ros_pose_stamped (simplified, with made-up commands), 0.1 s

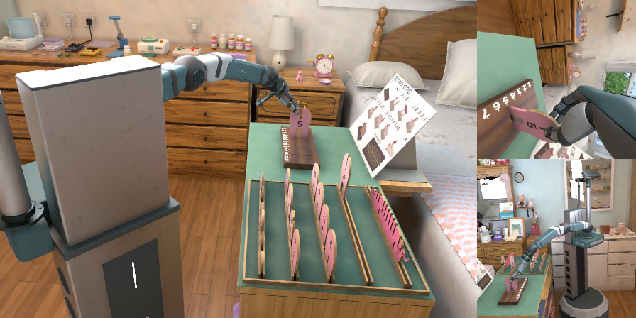R 110 -853 147, -48 -49 -73, 74 -67 -3, 18, tips 15 30 124, 21 63 125, 4 64 125. Base. Camera -784 265 706, 64 -59 -49, -66 -75 3
pose: {position: {x: 0.1100, y: -0.8530, z: 0.1473}, orientation: {x: 0.847, y: 0.382, z: -0.343, w: 0.137}}
gripper: {position: 0.0183}
thumb: {thumb_x: 0.0153, thumb_y: 0.0303, thumb_z: 0.1245}
index: {index_x: 0.0214, index_y: 0.0634, index_z: 0.1251}
middle: {middle_x: 0.0036, middle_y: 0.0638, middle_z: 0.1250}
base: {forward: 0.0000, left: 0.0000, turn_left: 0.000}

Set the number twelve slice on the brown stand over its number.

pose: {position: {x: 0.1124, y: -0.8505, z: 0.1531}, orientation: {x: 0.847, y: 0.383, z: -0.342, w: 0.138}}
gripper: {position: 0.0184}
thumb: {thumb_x: 0.0155, thumb_y: 0.0302, thumb_z: 0.1245}
index: {index_x: 0.0214, index_y: 0.0632, index_z: 0.1251}
middle: {middle_x: 0.0044, middle_y: 0.0634, middle_z: 0.1249}
